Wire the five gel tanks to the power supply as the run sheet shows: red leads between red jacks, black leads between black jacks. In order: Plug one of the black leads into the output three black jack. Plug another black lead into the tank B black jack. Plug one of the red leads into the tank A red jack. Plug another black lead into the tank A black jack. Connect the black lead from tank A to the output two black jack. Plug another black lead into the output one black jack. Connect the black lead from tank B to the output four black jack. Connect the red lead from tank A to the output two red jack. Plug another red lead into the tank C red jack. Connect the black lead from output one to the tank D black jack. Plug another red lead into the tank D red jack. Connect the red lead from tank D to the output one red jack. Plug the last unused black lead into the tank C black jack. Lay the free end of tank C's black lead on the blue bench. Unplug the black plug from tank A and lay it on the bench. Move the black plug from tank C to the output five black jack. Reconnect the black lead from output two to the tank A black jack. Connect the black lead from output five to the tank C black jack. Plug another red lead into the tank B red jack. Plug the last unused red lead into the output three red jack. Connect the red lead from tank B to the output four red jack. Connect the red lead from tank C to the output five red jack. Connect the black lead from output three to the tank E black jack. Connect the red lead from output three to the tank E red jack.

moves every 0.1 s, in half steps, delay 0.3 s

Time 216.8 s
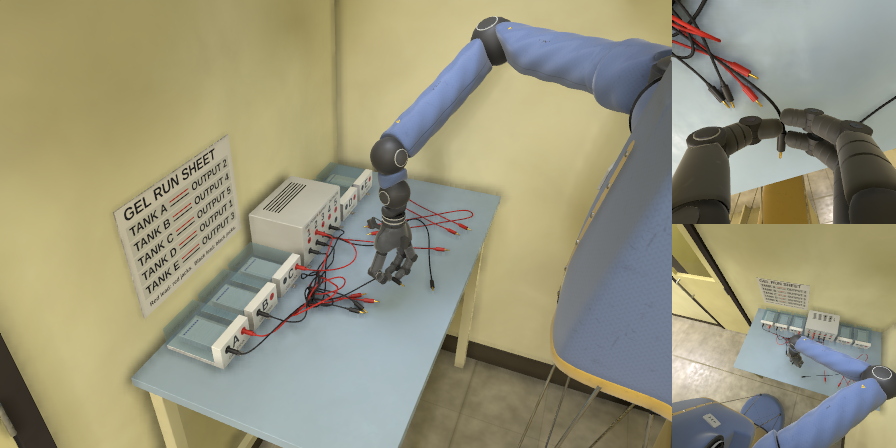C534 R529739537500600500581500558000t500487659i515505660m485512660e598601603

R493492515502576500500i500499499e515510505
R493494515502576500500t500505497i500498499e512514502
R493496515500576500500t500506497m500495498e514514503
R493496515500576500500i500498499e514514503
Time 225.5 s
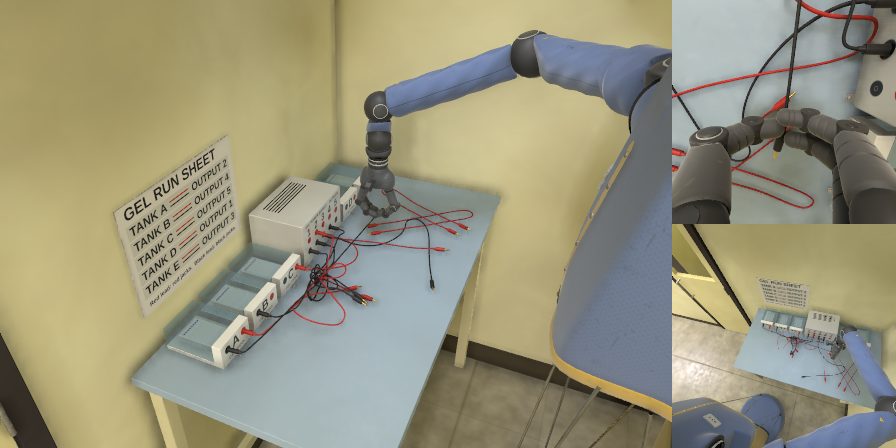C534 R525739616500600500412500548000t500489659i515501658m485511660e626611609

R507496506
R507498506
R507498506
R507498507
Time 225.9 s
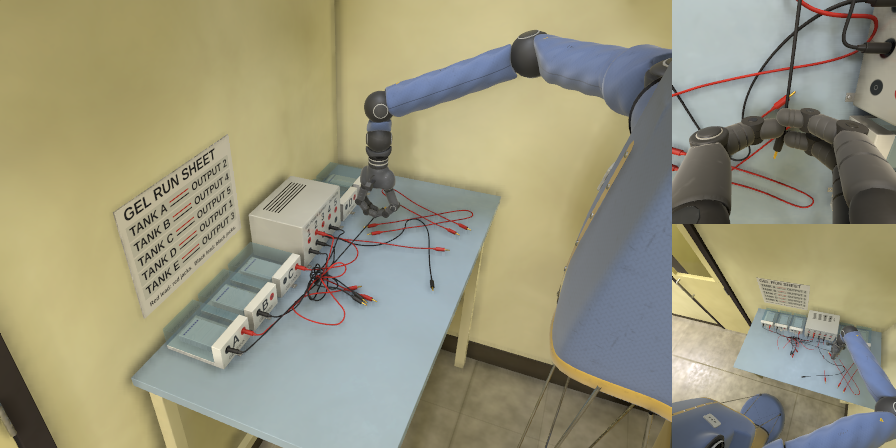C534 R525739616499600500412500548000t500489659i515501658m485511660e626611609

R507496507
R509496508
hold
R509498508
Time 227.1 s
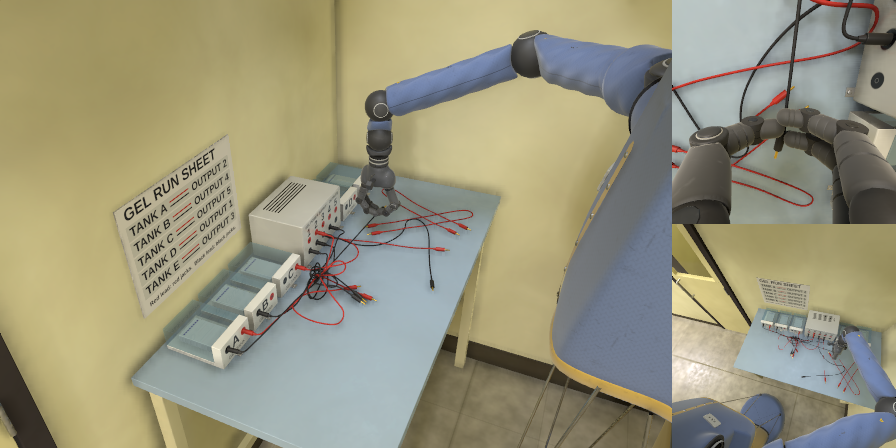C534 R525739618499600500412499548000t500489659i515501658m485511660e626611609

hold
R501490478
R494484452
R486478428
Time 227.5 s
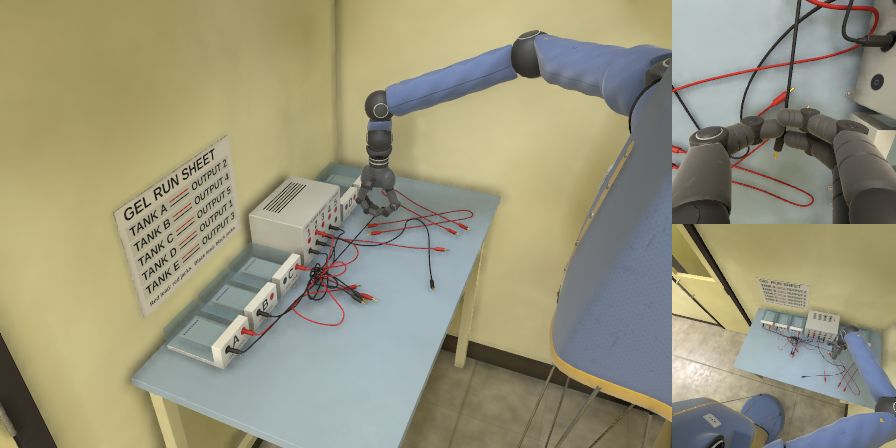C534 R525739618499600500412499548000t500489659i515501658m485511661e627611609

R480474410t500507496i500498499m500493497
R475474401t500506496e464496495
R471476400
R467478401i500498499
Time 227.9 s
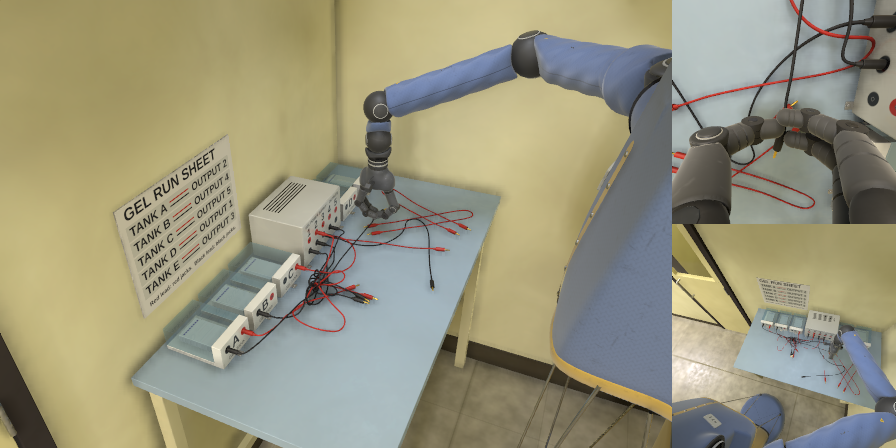C534 R524737609499600500412499548000t500489659i515501658m485511660e626611609

R467482403e448504487
R465482403e437480487
R466482405e436480485
R469484412e442498482
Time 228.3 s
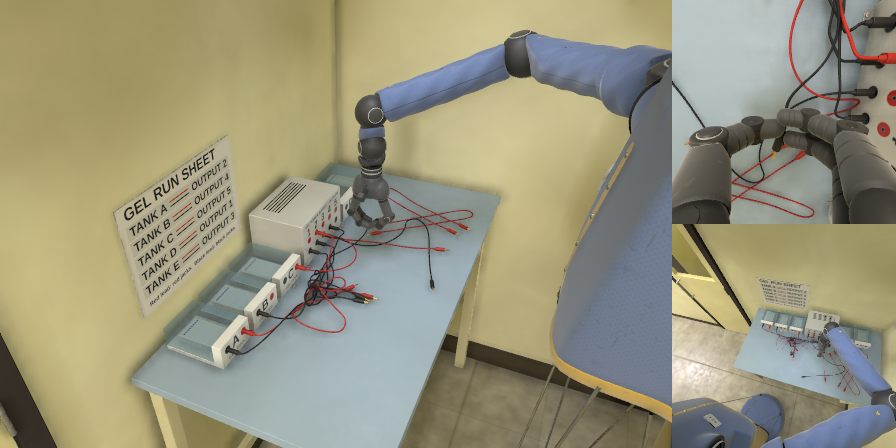C534 R517732588499600501412499548000t500489659i515501658m485511661e618611608

R473486423e452500484
R480490439e458486487
R486492456e462480488
R493492476e479484494
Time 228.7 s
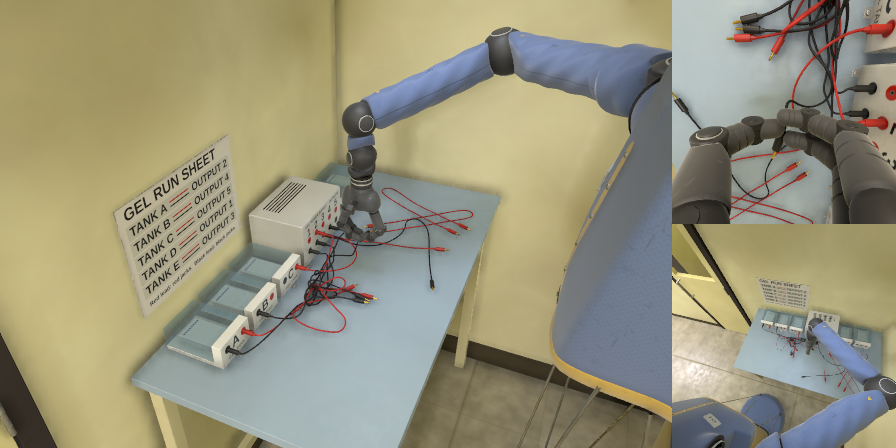C534 R510729568500600501412499548000t500489659i515501658m485511661e605608605

hold
hold
hold
R501498496
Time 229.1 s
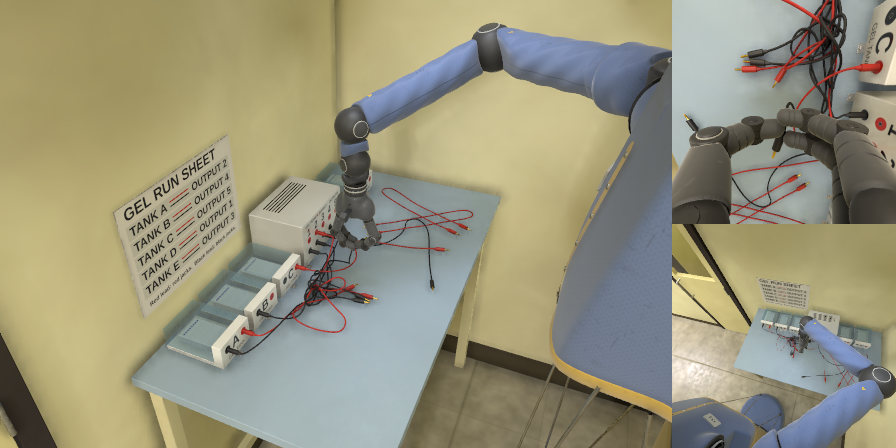C534 R506728558500600501412499548000t500489659i515501658m485511661e597604602

hold
hold
hold
R523488488500482500500
R545478481500460500500
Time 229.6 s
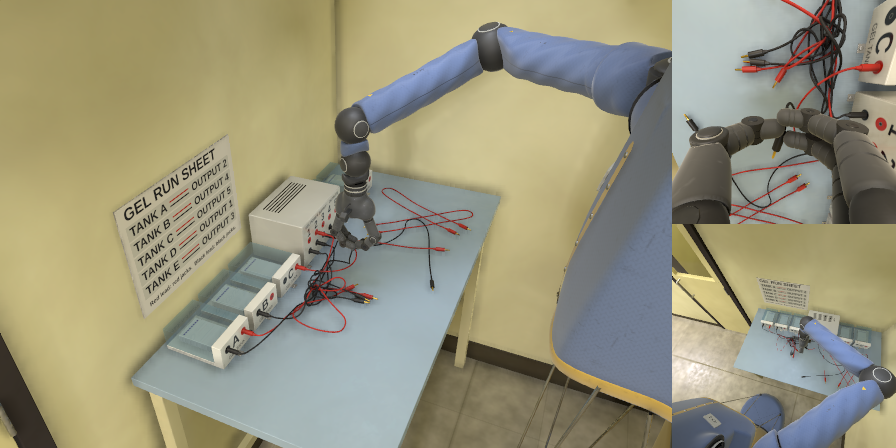C534 R506728558500600500412500548000t500489659i515501658m485511661e597604602

R556472477500442500500
R561472474500428500500e534476513
R557474471500422498500e530472512
R551476470500422498500e525478509
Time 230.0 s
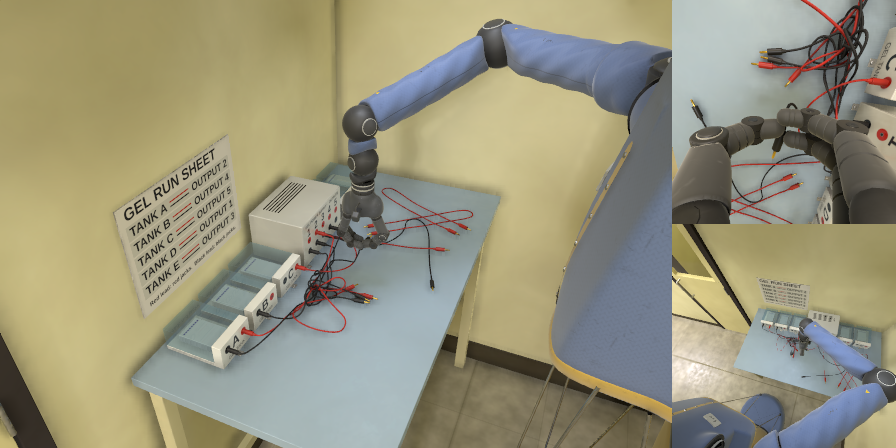C534 R512725556499600500404499528000t500489659i515501658m485511661e601602604

R545478468500422498500e519484506
R542482466500422498500e515486505
R536484463498424500500e510488502
R532484462498424498500e504492501
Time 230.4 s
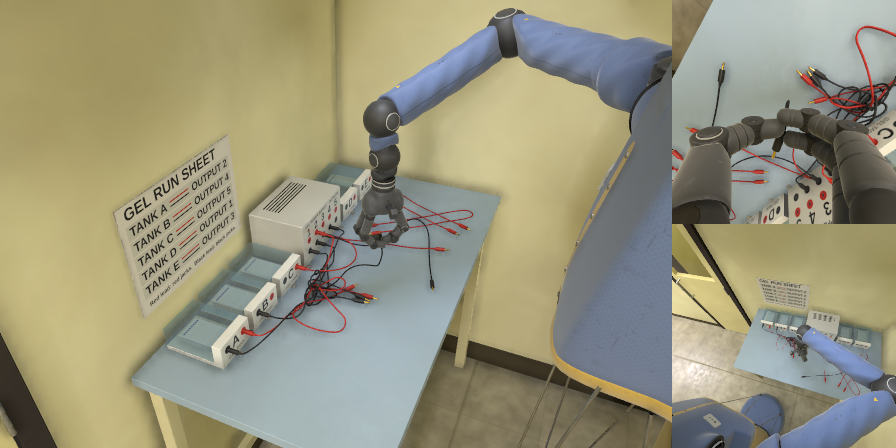C534 R525720550499600501405499469000t500489659i515501658m485511661e608597606

R527484459500422498500e494488499
R521490455500422500500
R516492452500422500500
R514492452500424500500e477490493
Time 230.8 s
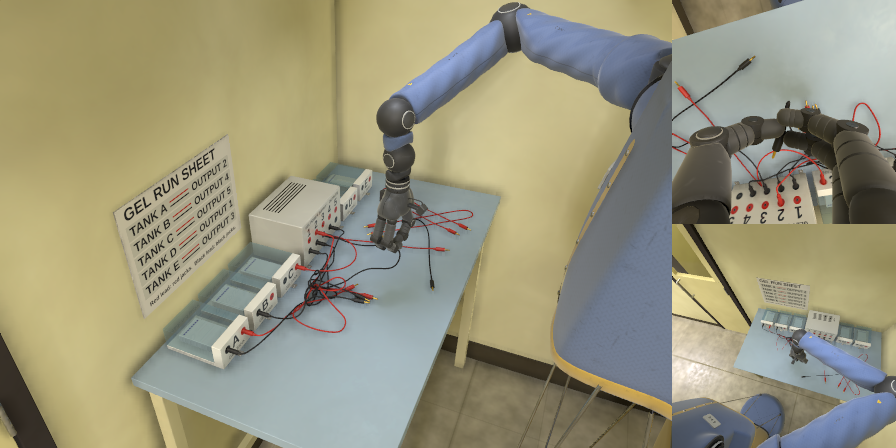C534 R532717542500600500439500421000t500489659i515501658m485511661e609593607

R510494451500424498500
R508494451500424498500
R504496450498424500500
R503498447498422500500e466498489
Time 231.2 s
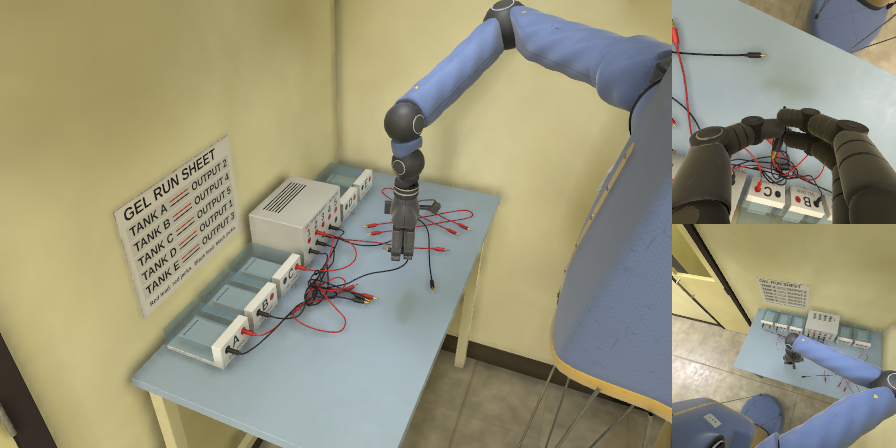C534 R536716532499600500495500400000t500489659i515501658m485511661e605591606

R498498449500422500500e457494483
R494500448500424500500e457500483
R493504445500424500500e453504480
R489502443500422500500
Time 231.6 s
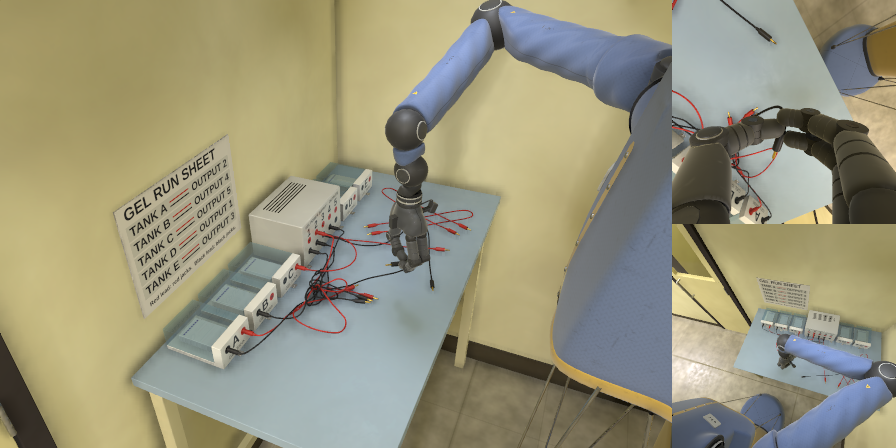C534 R536715521500600500553500415000t500489659i515501658m485511661e596590603

R488504440500422500500
R482506439500422502500e445504470
R473510433500424502500e434502462
R464514427498428500500
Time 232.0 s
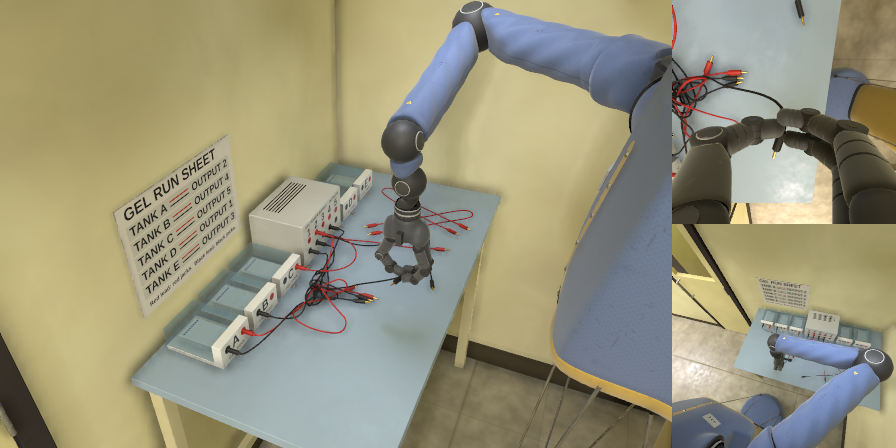C534 R534716509500600500592500460000t500489659i515501658m485511661e584590597

R455518423498448500500
R447522420500474500500
R443522421500490502500e419522436
R441524420500498502500
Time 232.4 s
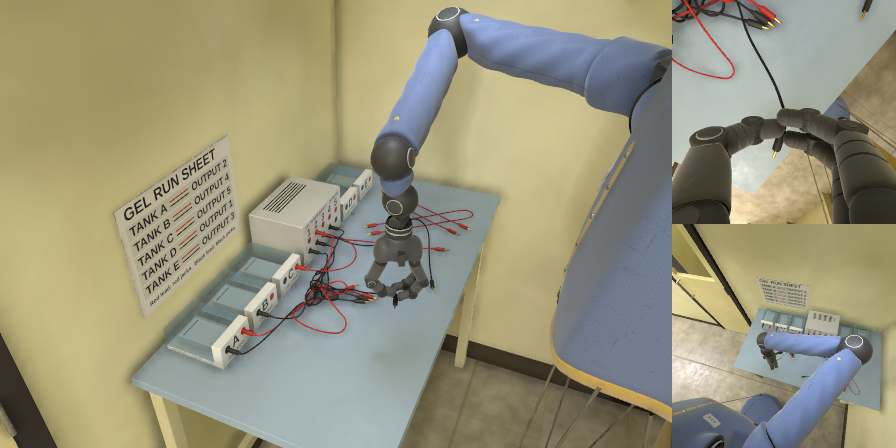C534 R527720494501600499599500515000t500489659i515501658m485511661e568591587

R438524422
R440524422
R440524422
R440524424
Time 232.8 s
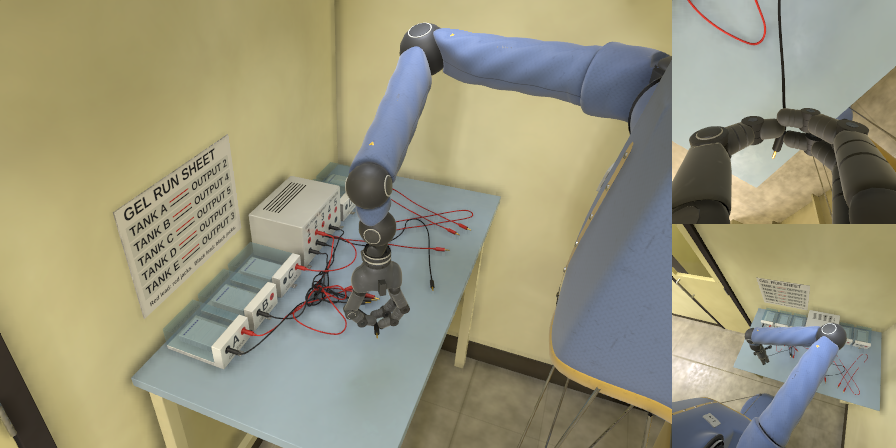C534 R514726477501600499598500522000t500489659i515501658m485511661e549596572

R443522429e452520433
R450520437
R459514451
R471510463
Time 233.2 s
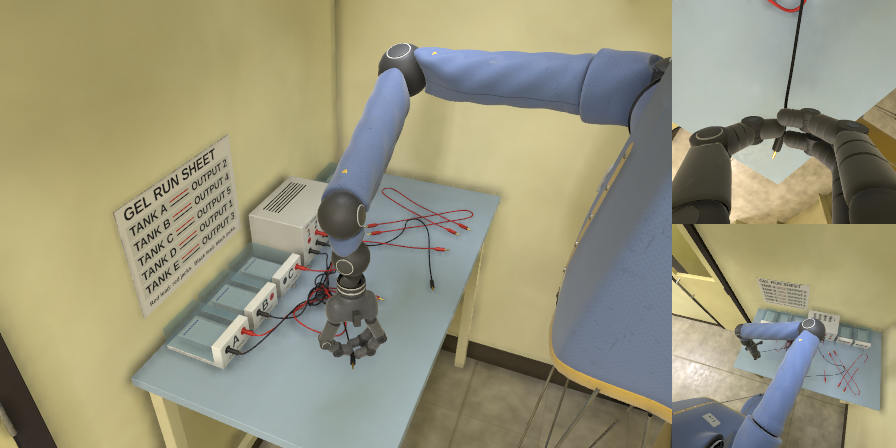C534 R500732461501600499598499522000t500489659i515501658m485511661e536603556

R486504481
hold
R501496496
hold
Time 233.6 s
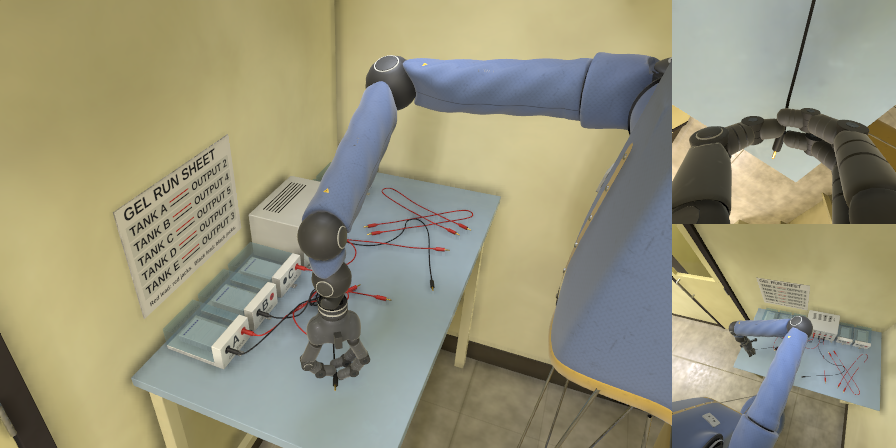C534 R492735451501600499598500522000t500489659i515501658m485511661e528606544

hold
R500500492
R498500487
R497498487
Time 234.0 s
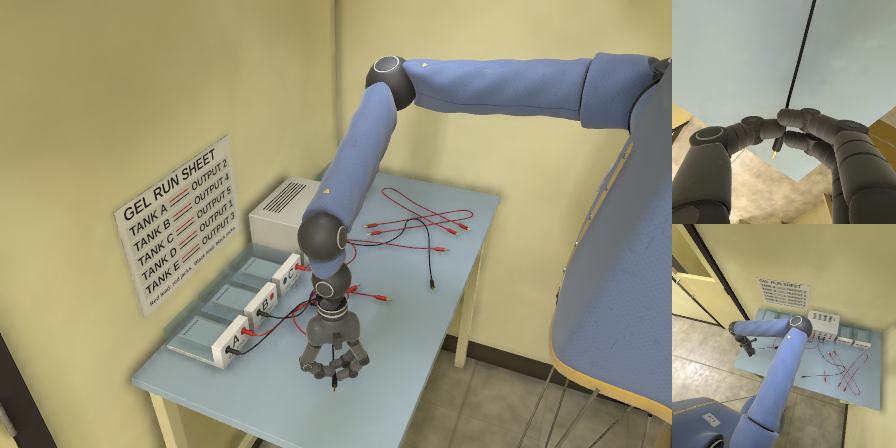C534 R492735451500600499598500522000t500489659i515501658m485511661e528606544

R497498487
R497498485
R499498485
R499498485
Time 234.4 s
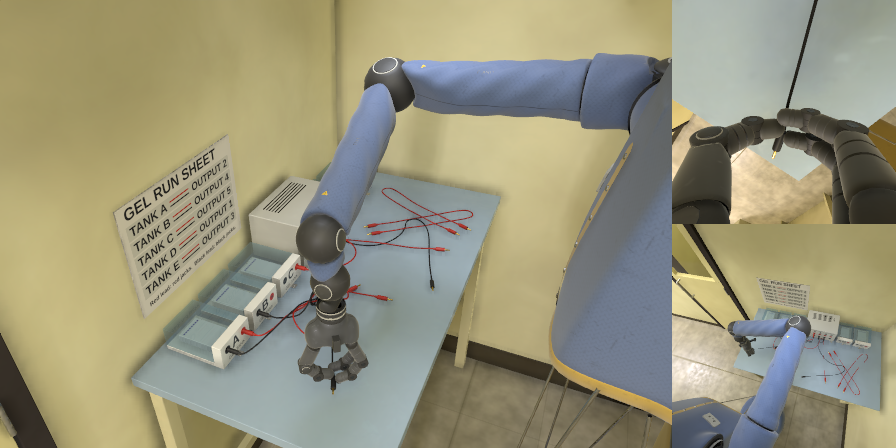C534 R491735449500600499598500522000t500489659i515501658m485511661e527607542

R498500487
R498500487
R499498485
R497498485
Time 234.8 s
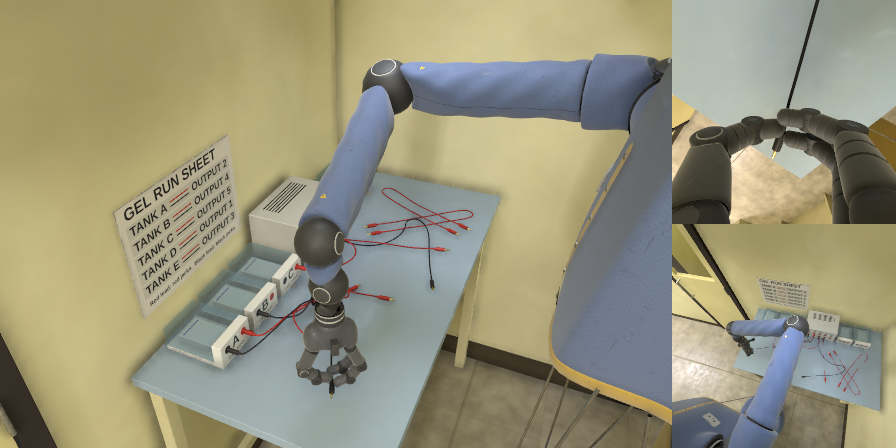C534 R490735447500600499598500522000t500489659i515501658m485511661e526607540

R497498485
R497498485
R499498485
R499498484
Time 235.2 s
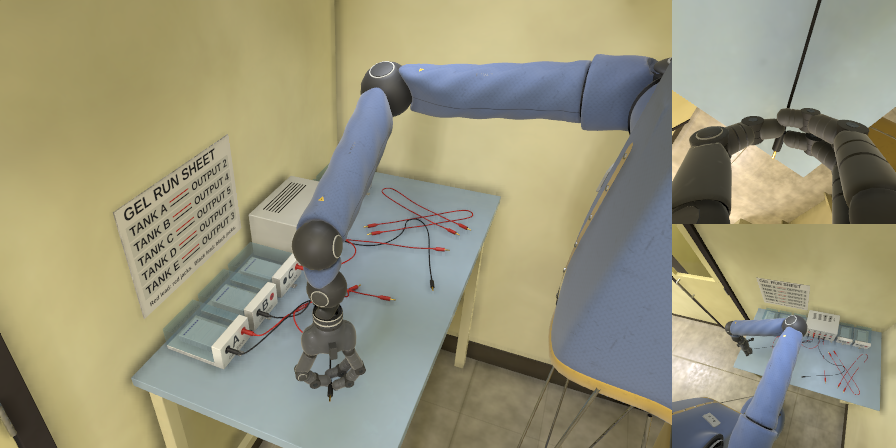C534 R489736445500600499598500522000t500489659i515501658m485511661e525608539

R497498483
R497498485
R499498484
R499498484
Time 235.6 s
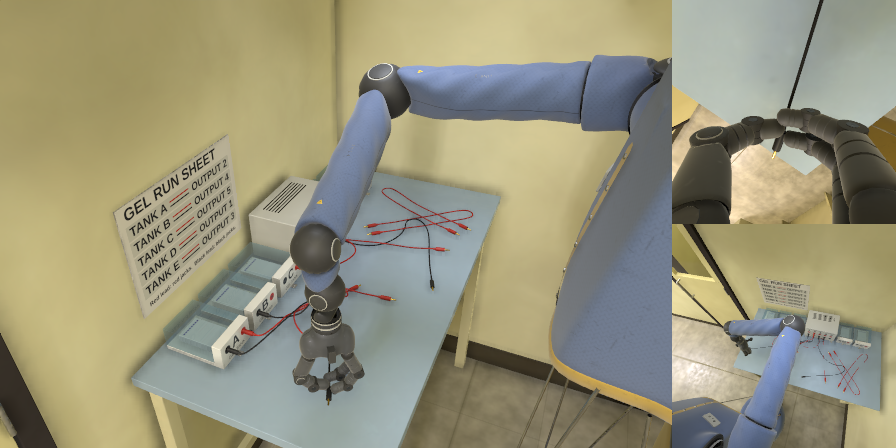C534 R489736443500600499598500522000t500489659i515501658m485511661e524608536

R497498483
R498498481
R498496481
R497496483
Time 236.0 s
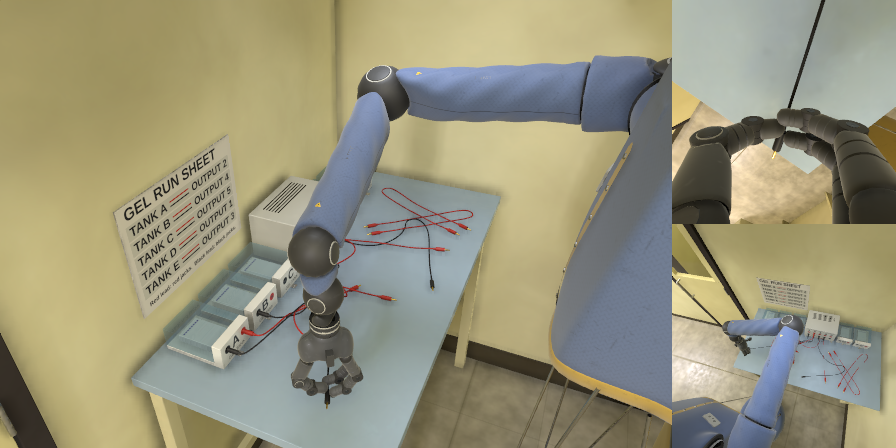C534 R488736441500600499598500522000t500489659i515501658m485511661e523609535

R497498483
R498498481
R498496481
R498496479
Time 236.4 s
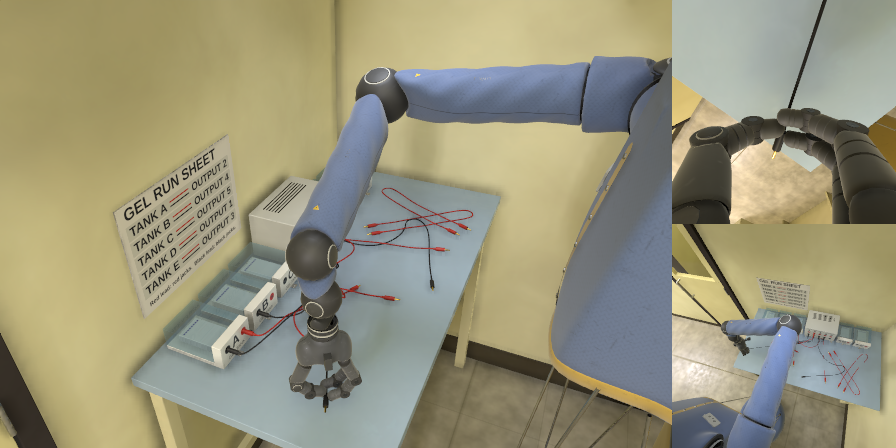C534 R487736439500600499598500522000t500489659i515501658m485511661e522609532

R502498498
hold
hold
hold
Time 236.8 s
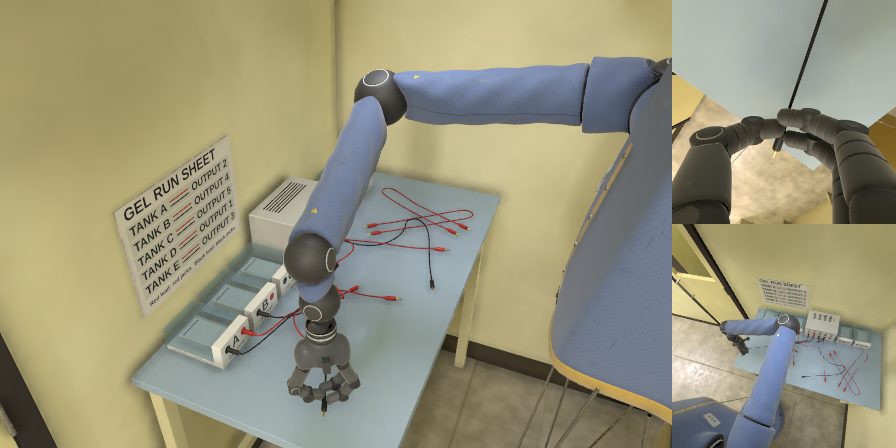C534 R487736437500600499598500522000t500489659i515501658m485511661e522609530

R501496494
hold
R502494492
R500496490
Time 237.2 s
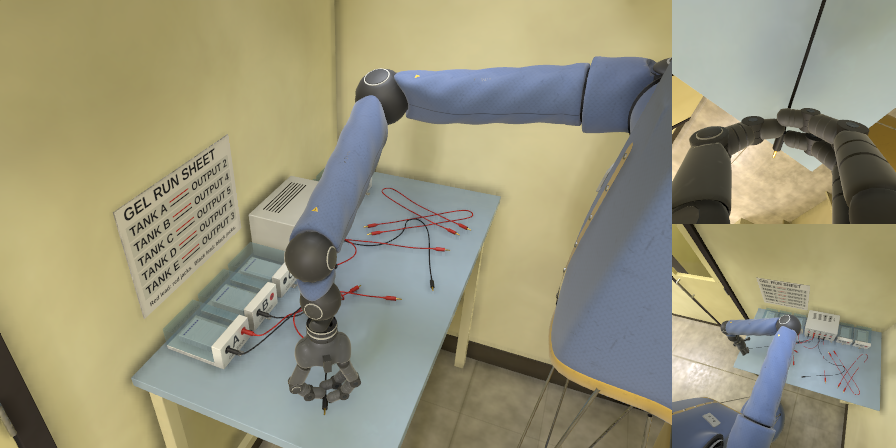C534 R487736438500600499598500522000t500489659i515501658m485511661e522609532

R497496487
R495496487
R495496487
R495496485
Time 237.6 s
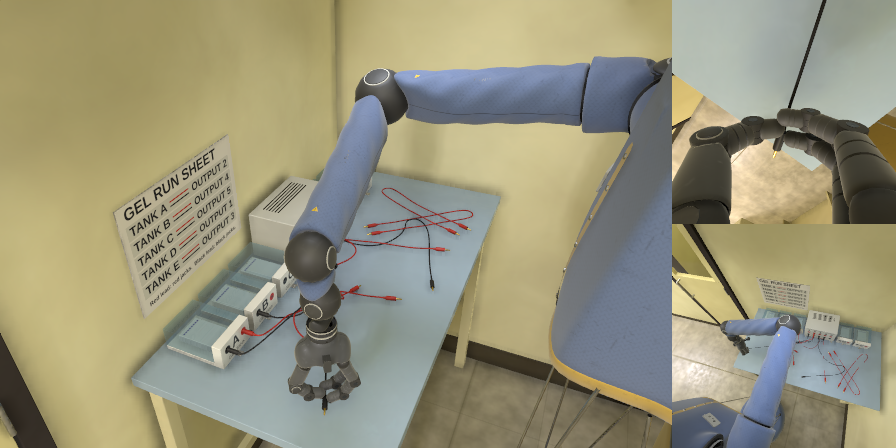C534 R487736438500600499598500522000t500489659i515501658m485511661e522609532

R495496485
R495496485
R493496484
R493496484
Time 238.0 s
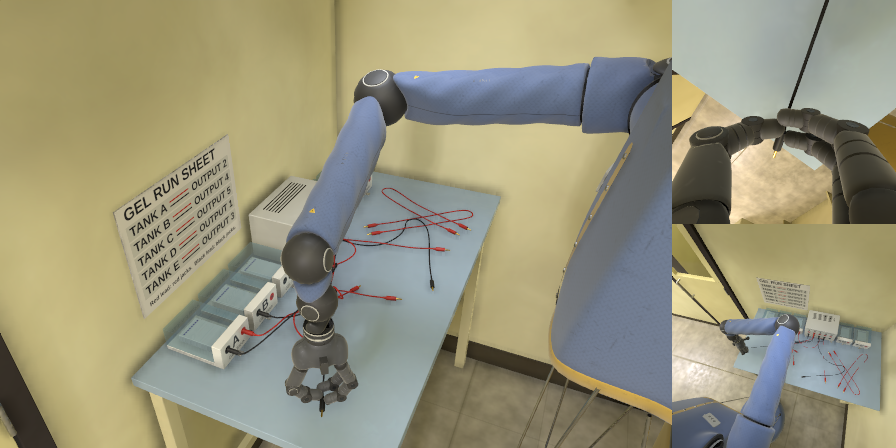C534 R485736437500600499598500522000t500489659i515501658m485511661e521609530

R495496485
R495496485
R495496485
R493496484
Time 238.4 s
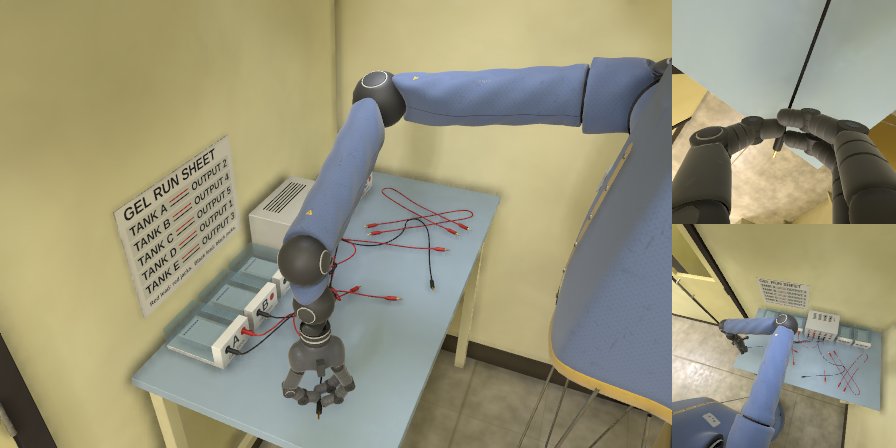C534 R484736435500600499598500522000t500489659i515501658m485511661e521609528

R493496484
R493496484
R495496483
R495496483
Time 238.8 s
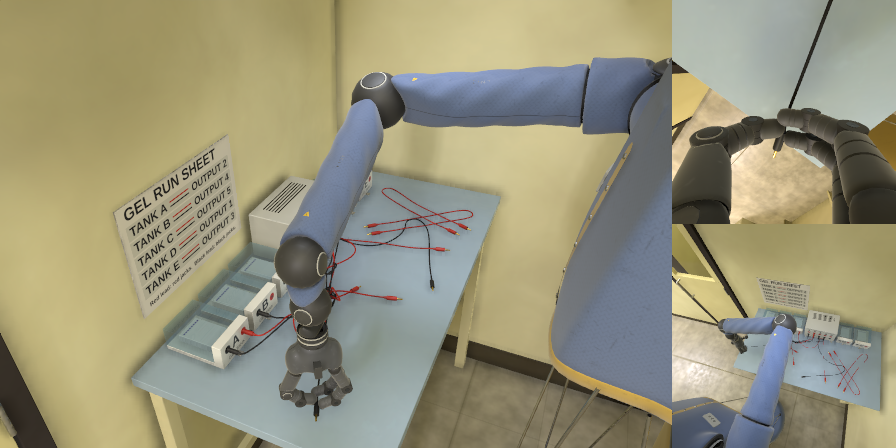C534 R482736434500600499598500522000t500489659i515501658m485511661e520610527

R493496482
R493496484
R495498485
R495498483
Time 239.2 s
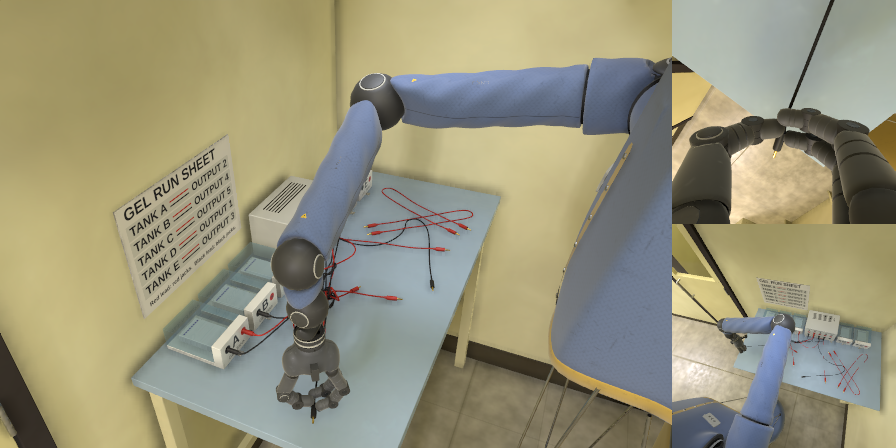C534 R481736433500600499598500522000t500489659i515502658m485511661e519610525

R493496482
R493496482
R495496483
R496496481
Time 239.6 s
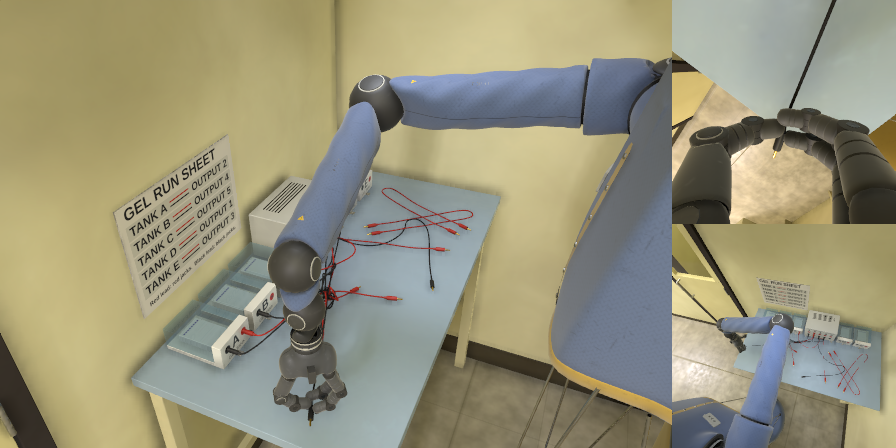C534 R480736431500600499598500522000t500489659i515502658m485511661e519610524

R493496482
R493496482
R495496483
R495496483
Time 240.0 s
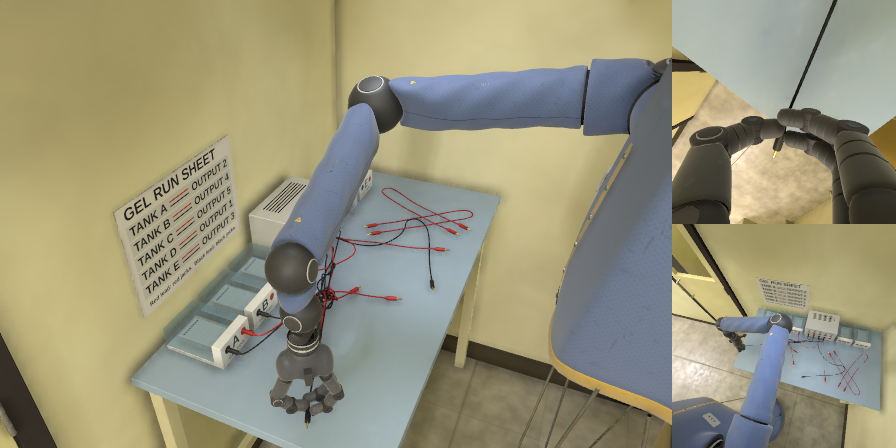C534 R478736430500600499598500522000t500489659i515502658m485511661e518610522

R493496482
R493496482
R495498483
R495498483
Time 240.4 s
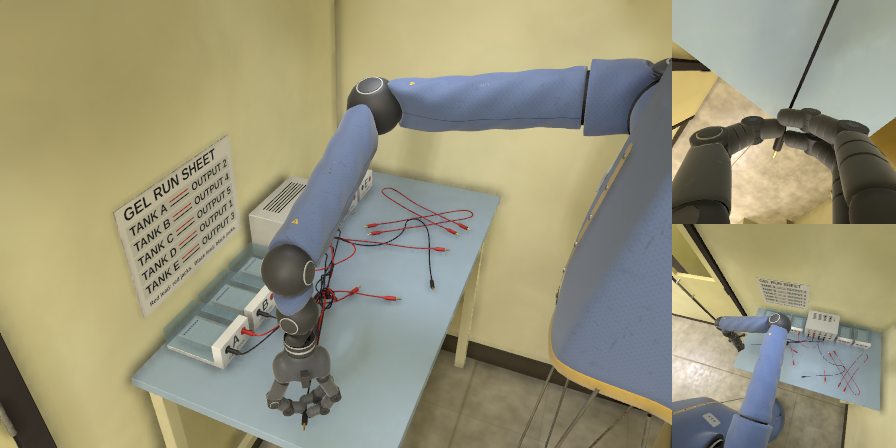C534 R477736429500600499598500522000t500489659i515502658m485511661e517610521

R495496483
R495496483
R493496482
R493498482
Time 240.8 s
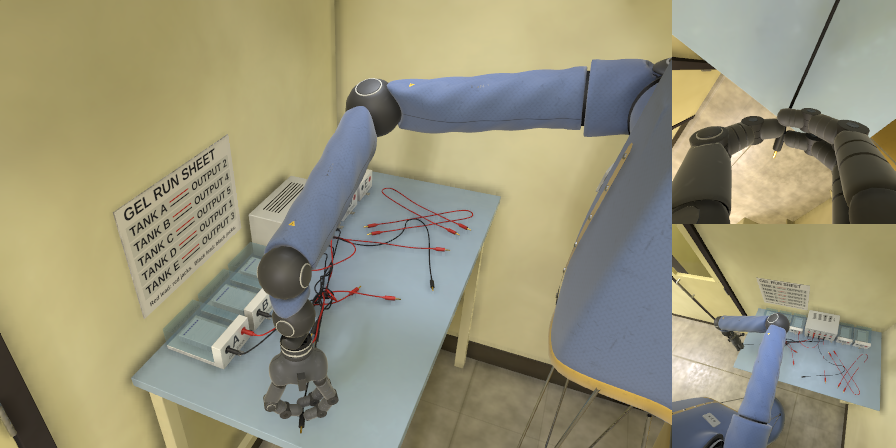C534 R475736427500600499598500522000t500489659i515502658m485511661e517610519

R496498481
R496496481
R495496483
R504498499
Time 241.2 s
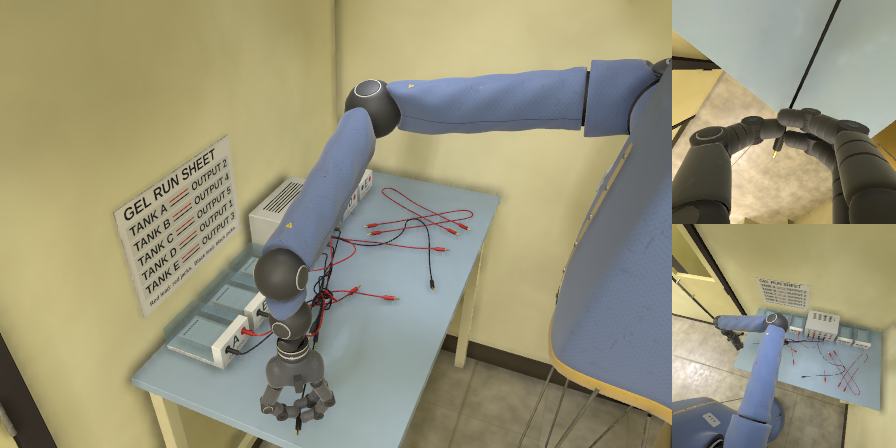C534 R474736426500600499598500522000t500489659i515502658m485511661e516610517

R506498499
hold
hold
hold
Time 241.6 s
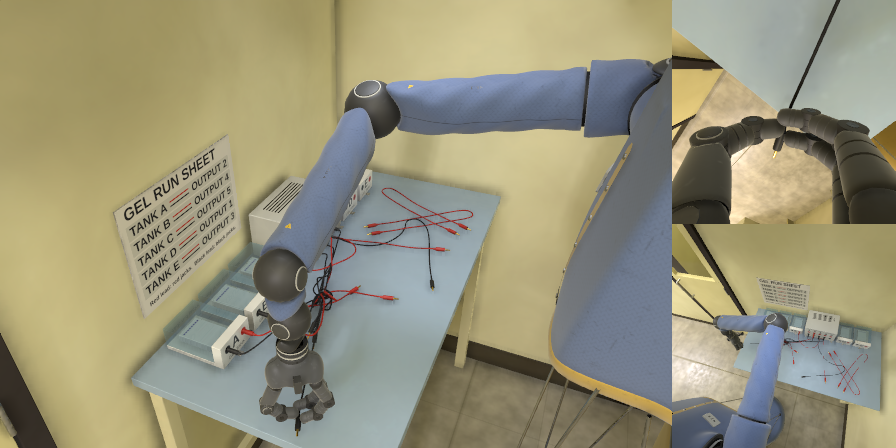C534 R474736426500600499598500522000t500489659i515501658m485511661e516610517

hold
hold
hold
hold
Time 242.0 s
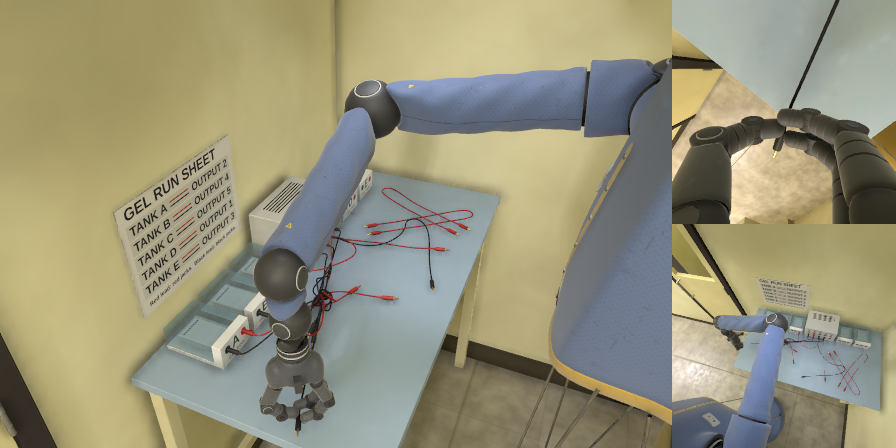C534 R474736426500600499598500522000t500489659i515501658m485511661e516610517

hold
hold
R502496488
R501496486
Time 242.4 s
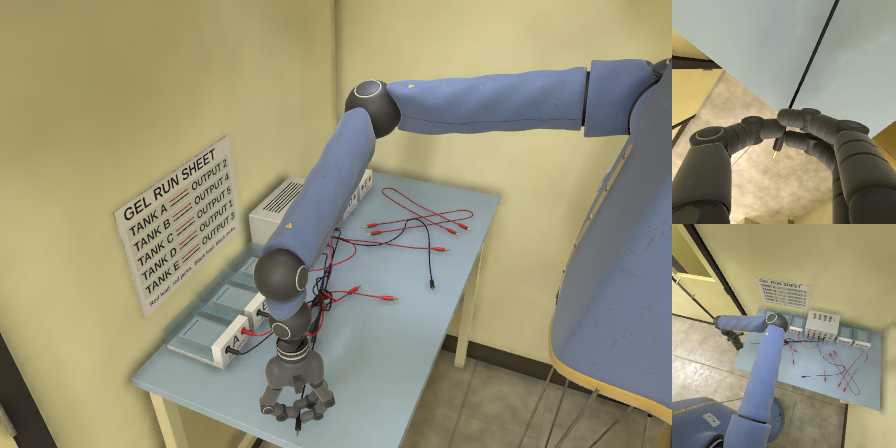C534 R474736426500600499598500522000t500489659i515501658m485511661e516610517

R499498485
R499498485
R499498484
R499496484
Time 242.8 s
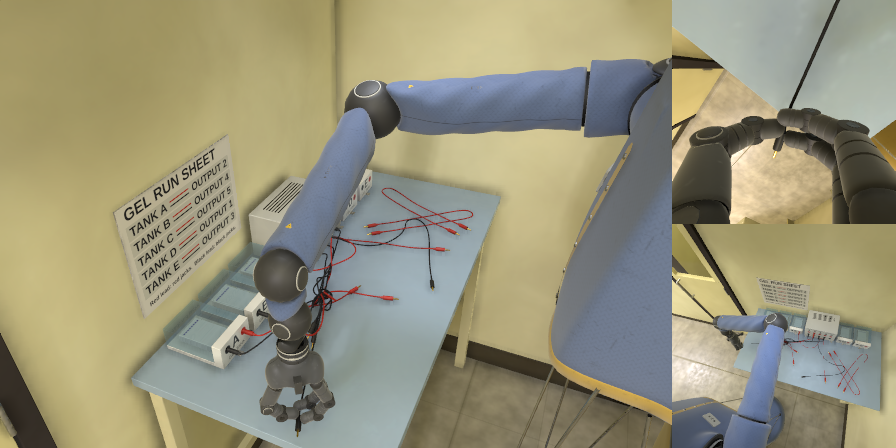C534 R474736425500600499598500522000t500489659i515501658m485511661e516610517

R499496484
R497498483
R497498483
R499498484
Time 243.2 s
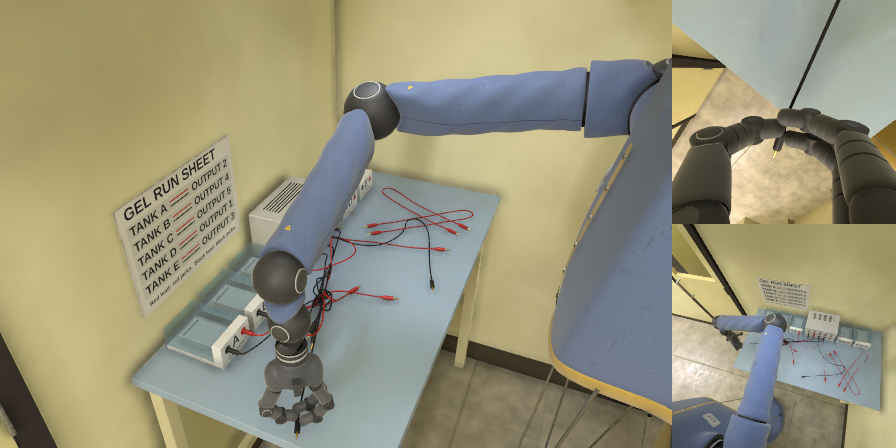C534 R473736424500600499598500522000t500489659i515502658m485511661e516611515

R500496482
R500496482
R498496479
R498498479
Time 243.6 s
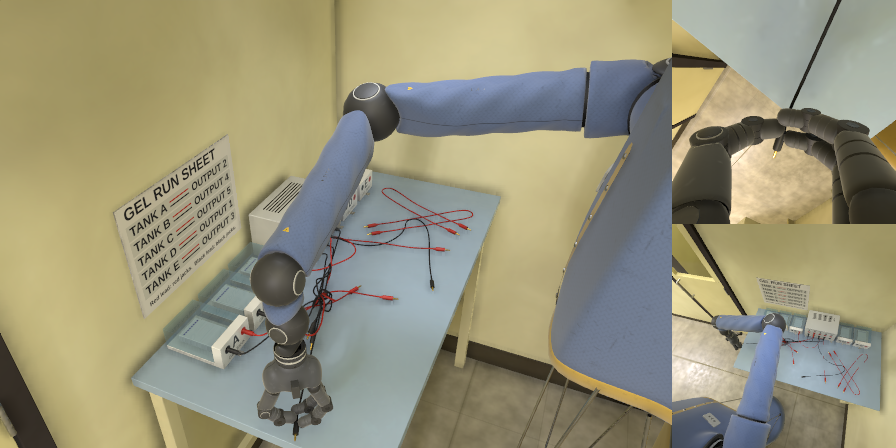C534 R473736423500600499598500522000t500489659i515502658m485511661e515611514

R500498498
R504496501
hold
hold
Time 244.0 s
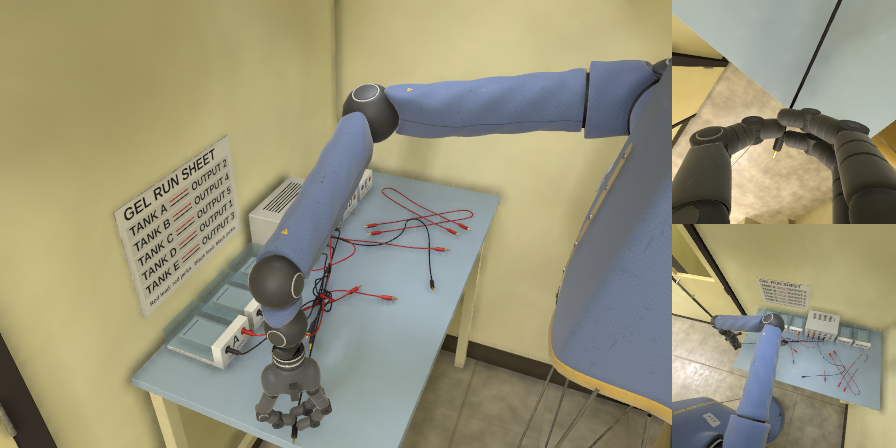C534 R472736422500600499598500522000t500489659i515502658m485511661e515611513

R502498490
hold
hold
hold
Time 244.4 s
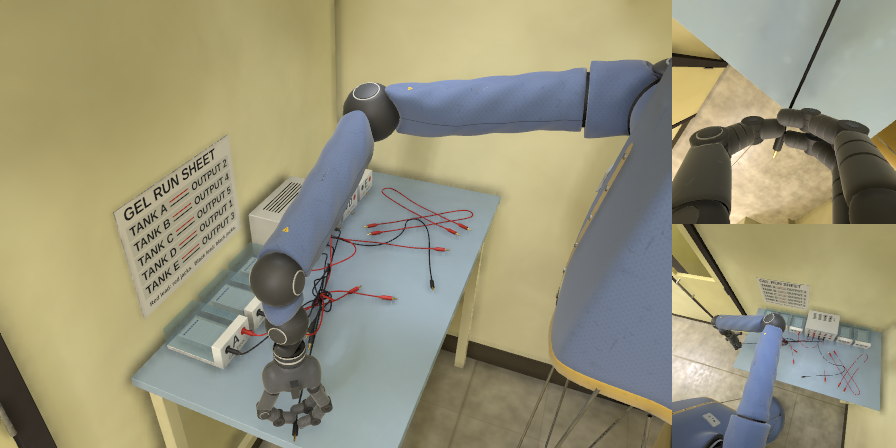C534 R472736423500600499598500522000t500489659i515501658m485511661e515611514

R521490506
R540482525
R556474546
R569470561
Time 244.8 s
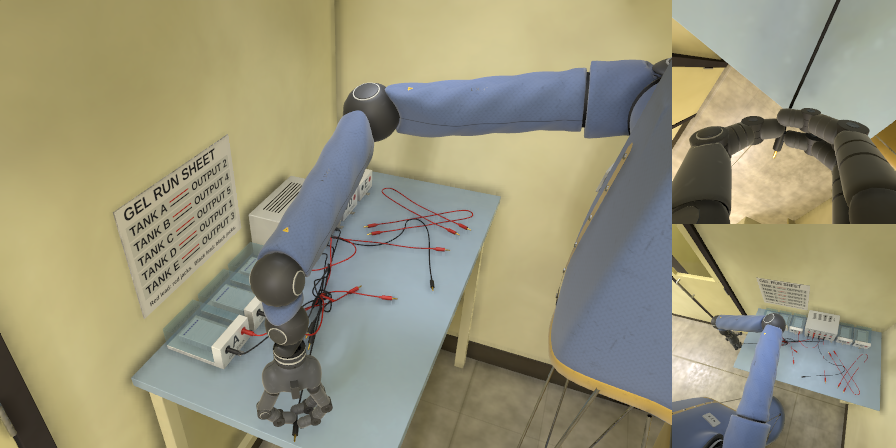C534 R473736423500600499598500522000t500489659i515501658m485511661e515611514

R577468573500504498500
R580468578500512498500e538468585
R580470576500528498500e535446577
R580472576500546498500e543456580
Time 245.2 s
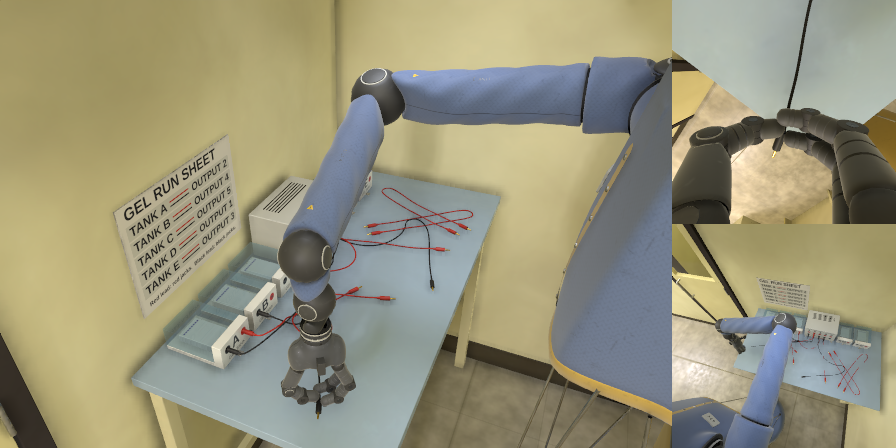C534 R486731434499600499598501522000t500489659i515501658m485511661e520608528

R582476578500558498500e554482587
R582480580501566496500e560490588
R580484578501572496500e554464576
R578484575500578498500e557462571
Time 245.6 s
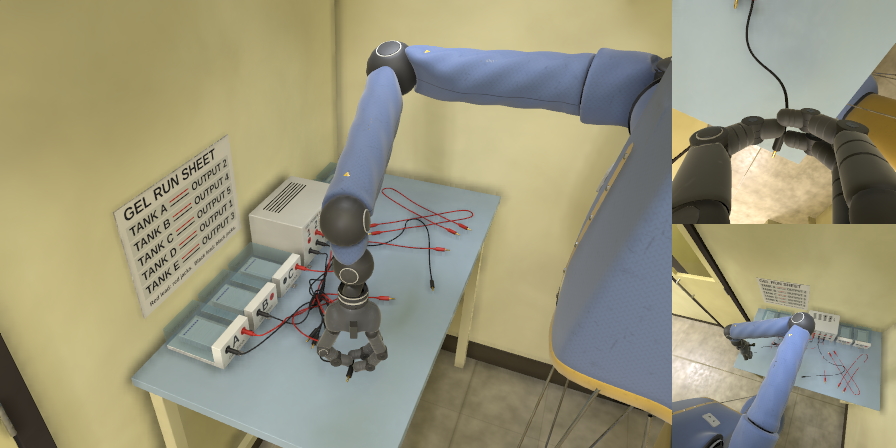C534 R504725451498600499600501495000t500489659i515501658m485511661e529599546

R573484570500578498500
R571486570501578496500
R565488571501578496500
R559486569500578498500e580498569
